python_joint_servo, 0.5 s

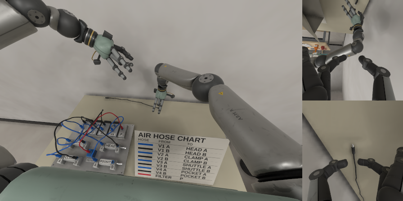R joints 87 -8 -116 38 -72 18 -24, 648 -14 930, -1 -1 -100, -96 29 1, 22, tips 0 -20 129, 23 103 129, 0 19 131, -23 101 131. L joints 120 62 -99 106 -48 37 -12, 563 153 1321, 21 -76 -61, 97 21 8, 30, tips 0 25 145, 23 -103 129, 0 -23 146, -23 -103 129. Torso joints 831. Base. Head 6 49. Camera 133 11 1554, 65 6 -76, 10 -99 0
right.servo_j([1.521, -0.136, -2.031, 0.657, -1.249, 0.321, -0.416])
right.gripper.move(0.022)
right.move_thumb(0.000, -0.020, 0.129)
right.move_index(0.023, 0.103, 0.129)
right.move_middle(0.000, 0.019, 0.131)
right.move_ring(-0.023, 0.101, 0.131)
left.servo_j([2.089, 1.087, -1.723, 1.850, -0.844, 0.648, -0.214])
left.gripper.move(0.030)
left.move_thumb(0.000, 0.025, 0.145)
left.move_index(0.023, -0.103, 0.129)
left.move_middle(0.000, -0.023, 0.146)
left.move_ring(-0.023, -0.103, 0.129)
torso.move(0.831)
base.move(0.000, 0.000, 0.000)
head.move(0.101, 0.859)

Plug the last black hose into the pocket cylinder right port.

right.servo_j([1.499, -0.158, -2.053, 0.610, -1.234, 0.339, -0.435])
right.move_thumb(0.000, -0.020, 0.128)
right.move_index(0.023, 0.102, 0.129)
right.move_middle(0.000, 0.019, 0.130)
right.move_ring(-0.023, 0.104, 0.128)
left.servo_j([2.050, 1.089, -1.672, 1.846, -0.873, 0.641, 0.336])
left.gripper.move(0.029)
left.move_index(0.023, -0.102, 0.129)
head.move(0.102, 0.856)
